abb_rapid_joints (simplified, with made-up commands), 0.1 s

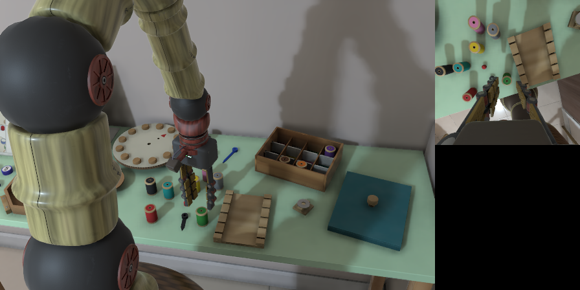R joints -6 13 44 101 0 23 16, 487 52 90, 0 0 -100, -17 -99 0, 43. Torso joints 277. Base. Camera -217 -280 843, 74 29 -61, 33 -94 -5
MoveAbsJ [-6.4,12.6,44.1,100.6,-0.1,22.8,16.3], v10, fine, tool0;
g_MoveTo 42.8;
Set_torso [277.3];
Set_base [0.0,0.0,0.0];

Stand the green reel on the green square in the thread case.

MoveAbsJ [-6.6,14.7,44.9,99.3,-0.2,21.2,16.5], v100, fine, tool0;
